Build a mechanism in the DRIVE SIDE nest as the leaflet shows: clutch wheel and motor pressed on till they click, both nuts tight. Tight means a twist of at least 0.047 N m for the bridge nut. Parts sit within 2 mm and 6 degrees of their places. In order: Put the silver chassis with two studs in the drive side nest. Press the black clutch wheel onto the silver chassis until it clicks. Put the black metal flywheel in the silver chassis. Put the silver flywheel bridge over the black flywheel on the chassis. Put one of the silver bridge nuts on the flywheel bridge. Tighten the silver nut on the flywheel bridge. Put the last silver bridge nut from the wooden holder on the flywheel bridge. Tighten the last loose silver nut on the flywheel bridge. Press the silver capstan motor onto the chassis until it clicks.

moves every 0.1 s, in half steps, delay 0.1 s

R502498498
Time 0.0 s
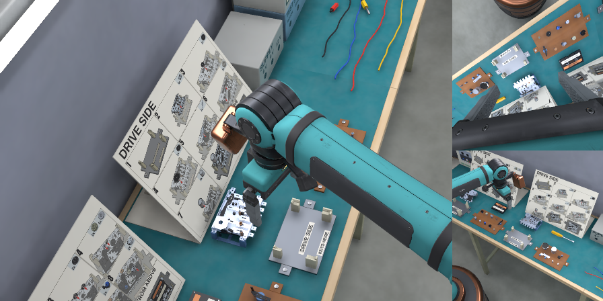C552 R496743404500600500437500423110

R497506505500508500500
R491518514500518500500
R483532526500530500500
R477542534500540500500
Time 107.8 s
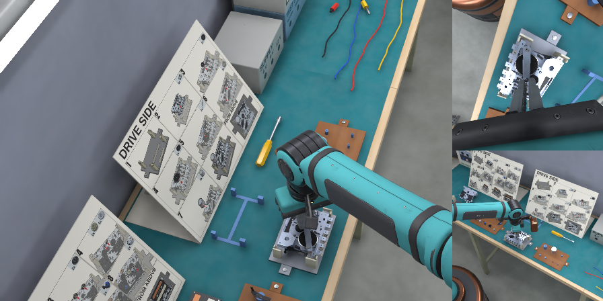C552 R510797423499600500402499480007

R509498496500642498500
R509496494500636498500
R507496494500600498500
R503496497500556500505
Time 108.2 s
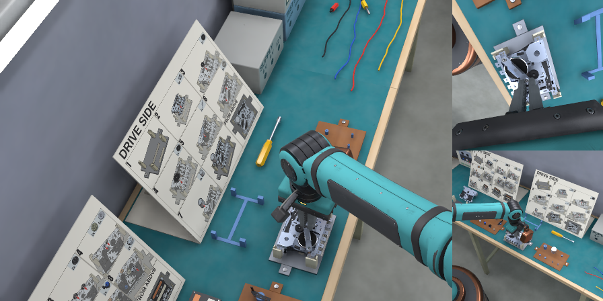C552 R511797422500600500421500562007

R500498500500488500500
R496498501500424500500
R492498502500380500500
R492498500502362500500
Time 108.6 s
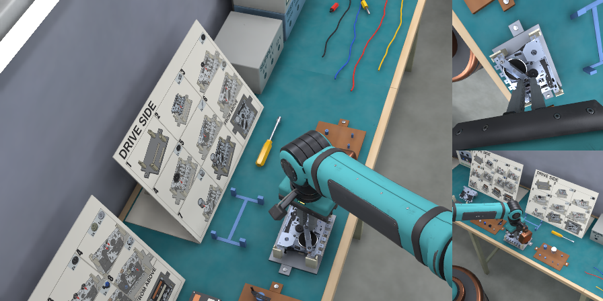C552 R511797423500600500413500549012

R492498500502356500500
R491498498500354502500
R491498496500356502500
R492498494500362502500
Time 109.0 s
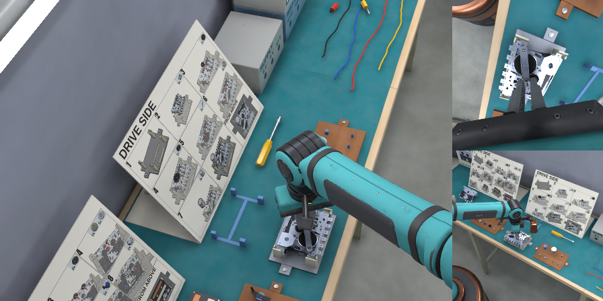C552 R509798423500600500408500460012

R496496493500392500500
R499496494500434500495
R502498500500498500500
R504498501500564500500
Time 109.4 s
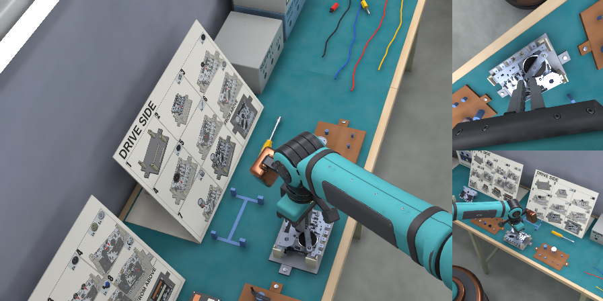C552 R508797422500600500435500424008

R507498503500612500500
R509498502500636500500
R511498502500644500500
R510498500500646500500
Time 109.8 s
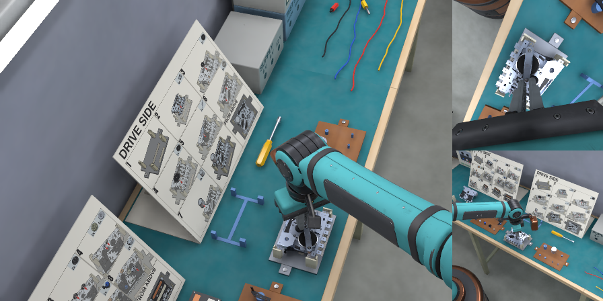C552 R509797423500600500404500472008

R510498498500644500500
R509498496500640498500
R507498494500616498500
R505498495500576498500
